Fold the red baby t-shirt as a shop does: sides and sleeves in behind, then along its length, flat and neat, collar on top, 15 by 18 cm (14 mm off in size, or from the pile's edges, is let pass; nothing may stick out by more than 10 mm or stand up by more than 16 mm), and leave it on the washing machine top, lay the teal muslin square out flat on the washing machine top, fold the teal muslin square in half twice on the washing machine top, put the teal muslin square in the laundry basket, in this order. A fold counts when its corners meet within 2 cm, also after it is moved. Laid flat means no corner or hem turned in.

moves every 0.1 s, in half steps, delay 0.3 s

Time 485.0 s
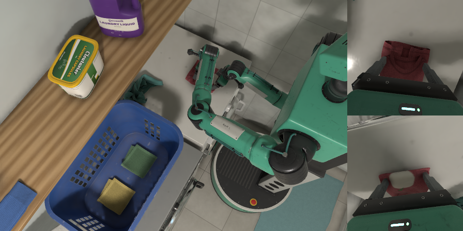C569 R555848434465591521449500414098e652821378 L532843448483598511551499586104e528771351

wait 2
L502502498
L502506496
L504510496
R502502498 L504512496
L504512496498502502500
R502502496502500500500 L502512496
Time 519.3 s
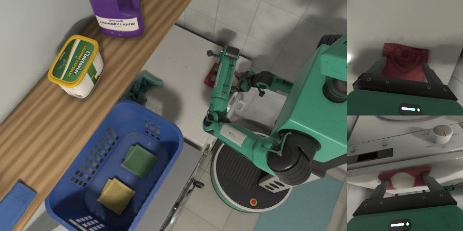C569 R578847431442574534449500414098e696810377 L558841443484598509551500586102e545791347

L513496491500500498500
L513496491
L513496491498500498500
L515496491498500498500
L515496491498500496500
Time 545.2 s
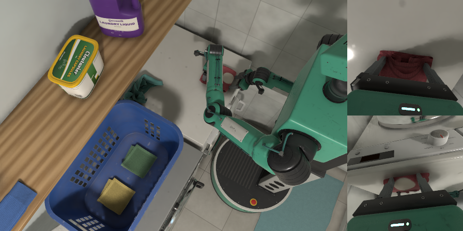C569 R578847431452583529448500414063e690813379 L547851450496600503551500586107e545783356

hold
R502494498502500500504 L496504500500500502500
R502490498502500498507 L492504501
R502486496 L490502501502500504500
R502484496500498500505 L488502503
R502484496 L488504503
R502484496500500500505 L488502505502498504500e495486510
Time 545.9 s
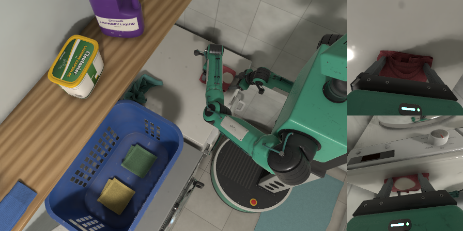C569 R579846431452583529448501414070e690813379 L546851450495600503551500586107e545782356

R502482496 L488502505e493484509
R500478498500500500505 L486504505502500504500e495484510
R500478498 L486502505e499488508
R498480498500498500504 L486502505502500504500e501492508
R498480498 L486504503e499492508
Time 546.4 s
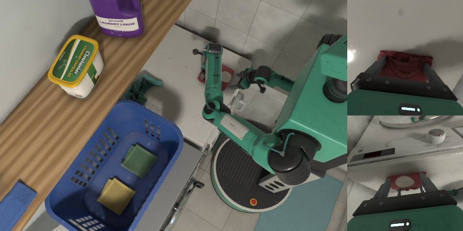C569 R579842431452583529449500414085e690813379 L544851452492600504551500586107e543779358

R498480498500500500503 L488502503502500504500e497490508
R498480500 L486502503
R498482500500500500504 L488502503502498504500
R498482500 L490502503
R498484500 L490502501502500504500e497490508
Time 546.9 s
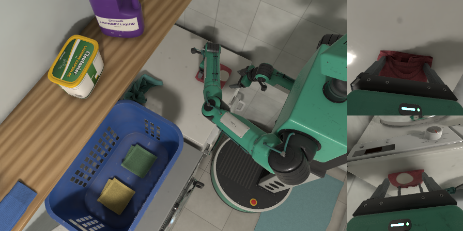C569 R579836431452583529449500414092e689814380 L540851454490599506552500586107e543777359

R498486500 L492502501
R496488500 L492502501
hold
hold
hold
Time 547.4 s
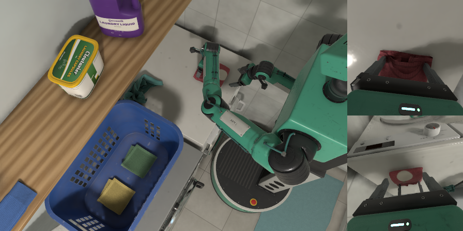C569 R578833431452583528449500414096e687815381 L538851455488599507551500586107e542775360

L498502496
L498496496
L498488496
L498476498502500502500
L500468498
L502464496502500502500
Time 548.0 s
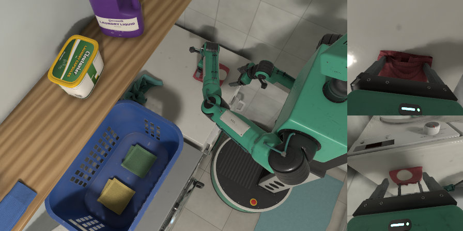C569 R578833431452583528449500414096e686815381 L538850455488599507551500586107e542775360

L504462496502498504500
L506462497
L509460493502500502500
L511460489502500502500
L517460487502500504500
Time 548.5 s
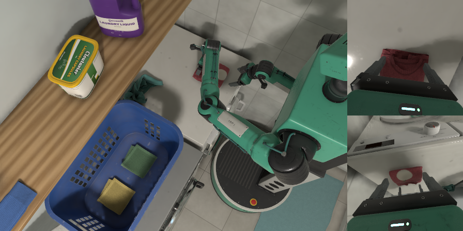C569 R578833431452583528449500414096e687815381 L538842455485599509551500586107e538773358

L523462486502500504500
L526464482502500504500
L528466482502500502500
L530468480502500502500
L530470478502500504500
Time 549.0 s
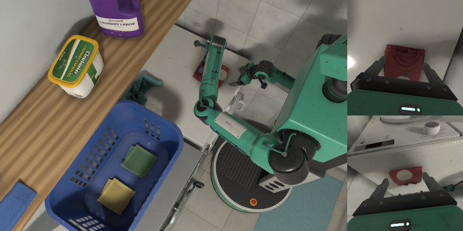C569 R578833431452583528449500414096e687815381 L543832452482598510551500586107e533772355

L530474480
L530478482502500502500
L528482482
L519486486
L509492493
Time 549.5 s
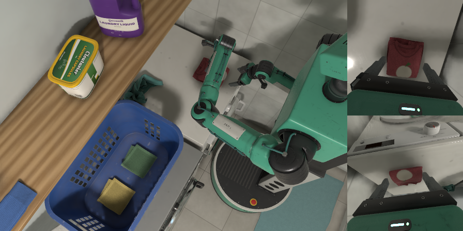C569 R578833431452583528449500414096e687815381 L550825448479597512551500586107e531772353

hold
hold
hold
Le516526495
Le533546491
Le541552489
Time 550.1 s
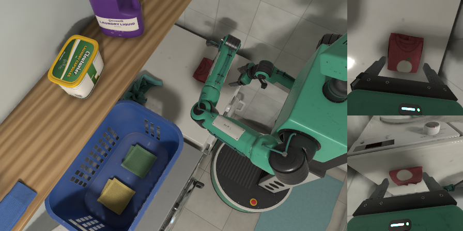C569 R578833431452583528449500414096e687815381 L553823446479597512551500586107e531773353

L500500496e537542493
L500500496500500502500e522526496
hold
L500498498
hold
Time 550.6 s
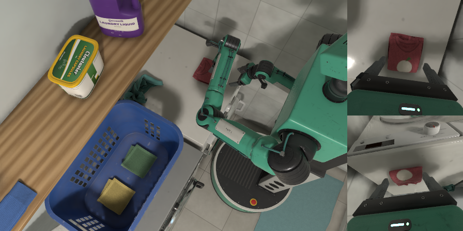C569 R578833431452583528449500414096e687815381 L553823446479597512551500586107e539783351

hold
R502498496 L496502500
R504498494 L490506505500500498500
R507498493502500502500 L485510507498500496500
R507498493 L483512507498500496500
R509500493502500502500 L483514509498500496500
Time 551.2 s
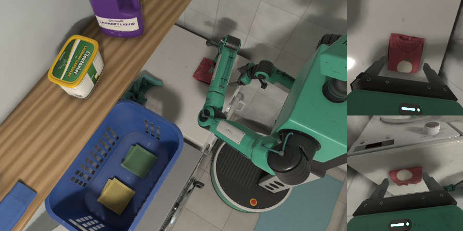C569 R578833431452583528449500414096e687815381 L552824447479597512551501586107e539783351

R511500493502500502500 L481514510498500496500
R513500491502500502500 L481516510498500496500
R511500491502500502500 L481518508498502496500
R513500489502500502500 L481520508498502496500
R513500489502500504500 L481522508498500496500
